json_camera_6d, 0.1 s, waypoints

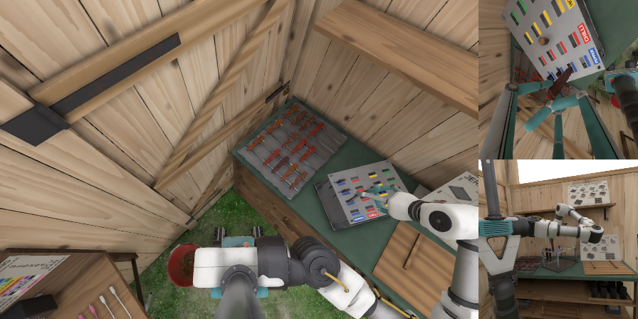R 467 132 759, -9 -3 100, -74 67 -5, 44, tips 0 -20 200, -38 -22 122, -18 11 200. Base. Camera 1035, -1 -42 -91
{"arm": {"position": [0.467, 0.132, 0.759], "rotation": [0.663, 0.743, 0.087, -0.743, 0.668, -0.047], "gripper": 0.044, "thumb": [0.000, -0.020, 0.200], "index": [-0.038, -0.022, 0.122], "middle": [-0.018, 0.011, 0.200]}, "base": [0.000, 0.000, 0.000]}

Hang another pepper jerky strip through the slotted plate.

{"arm": {"position": [0.468, 0.139, 0.772], "rotation": [0.669, 0.738, 0.089, -0.737, 0.674, -0.049], "gripper": 0.028, "thumb": [0.000, -0.019, 0.200], "index": [-0.038, -0.022, 0.122], "middle": [-0.015, 0.007, 0.199]}, "base": [0.000, 0.000, 0.001]}
